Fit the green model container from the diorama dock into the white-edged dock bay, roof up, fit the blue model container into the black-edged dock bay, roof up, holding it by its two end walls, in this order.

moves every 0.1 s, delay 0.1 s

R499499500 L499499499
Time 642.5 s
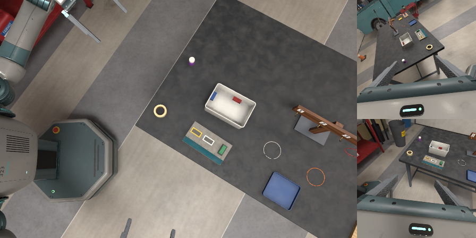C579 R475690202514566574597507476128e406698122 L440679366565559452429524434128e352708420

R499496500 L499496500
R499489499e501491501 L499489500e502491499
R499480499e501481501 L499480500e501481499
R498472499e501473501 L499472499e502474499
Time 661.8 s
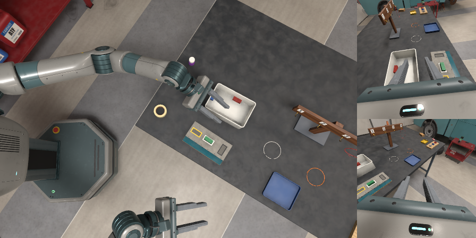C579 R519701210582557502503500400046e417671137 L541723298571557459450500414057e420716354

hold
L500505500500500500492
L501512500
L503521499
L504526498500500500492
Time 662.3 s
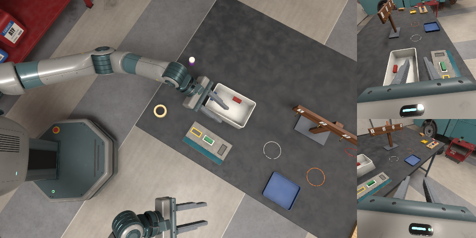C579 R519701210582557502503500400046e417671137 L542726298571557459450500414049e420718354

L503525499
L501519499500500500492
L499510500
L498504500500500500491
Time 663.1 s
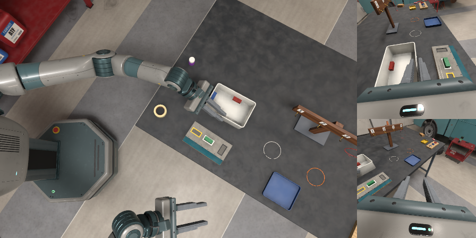C579 R519701210582557502503500400046e417671137 L543734297571558459450500414016e419721353

hold
L499499500500500500497
hold
L499499500500500500497
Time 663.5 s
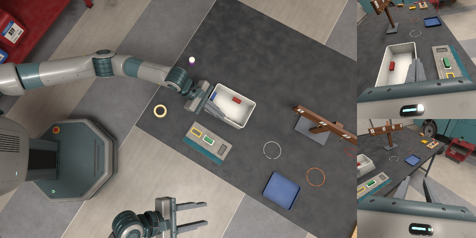C579 R519701210582557502503500400046e417671137 L543734297571558459450500414001e419721353

hold
hold
L493499499500498500500
L487498498500496500500
L481498496500494499500
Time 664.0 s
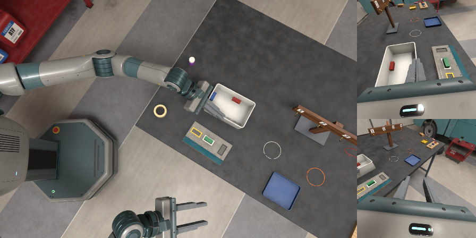C579 R519701210582557502503500400046e417671137 L542734297571558460451500413001e418722354

L478498496500493499500e491517505
L479498496499494500500
L483499497499495500500
L489498498
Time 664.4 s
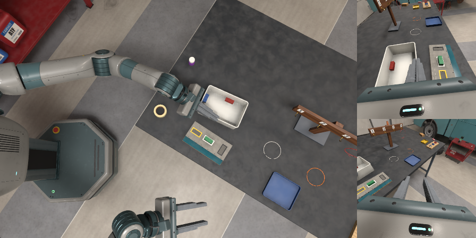C579 R519700210582557502503500400046e417671137 L535734295574557465458500409001e415727356

hold
hold
hold
L499499500
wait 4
L499499499
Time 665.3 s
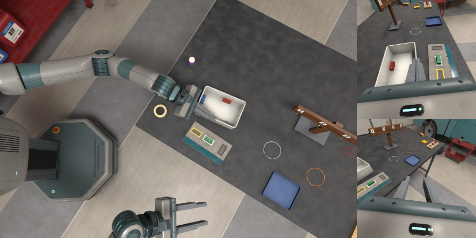C579 R519701210582557502503500400046e417671137 L534734295575557466459500409001e415728356

hold
hold
L499499500500500500529
hold
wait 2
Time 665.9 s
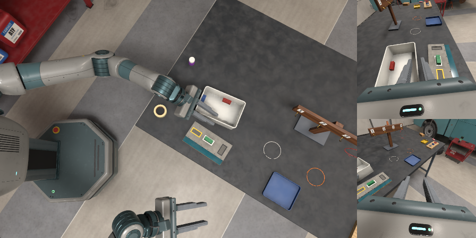C579 R519701210582557502503500400046e417671137 L534734295574557466459500409030e415728356

L499496500
L499490500
L499482503501500501512
L497474508502500504500
L496475516504500509512
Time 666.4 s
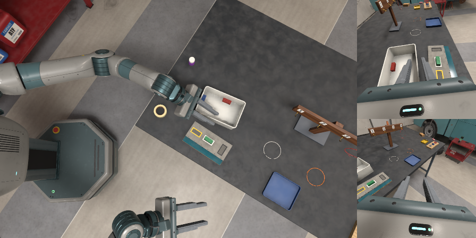C579 R519701210582557502503500400046e417671137 L534730295574559466459500409042e416725356

L494482524507499514500
L492492530509500519504
L491498533510500521500
L491500534510500521504
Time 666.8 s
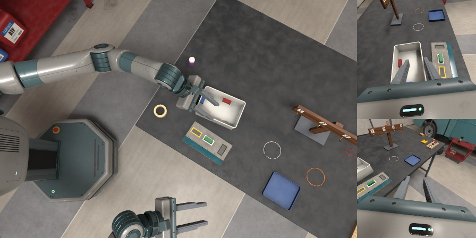C579 R519701210582557502503500400046e417671137 L532726304562574472459500409050e421712356

L491500533509500520500
L492499530508500518500
L492499525507500516500
L493499519506499512503
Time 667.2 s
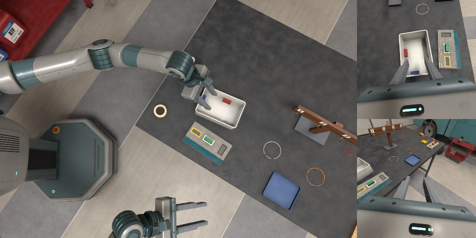C579 R519701210582557502503500400046e417671137 L530726314544587480459500409054e424699352

L495499513504499508500
L496499508
L498499504501500502500
L498499502501500501500
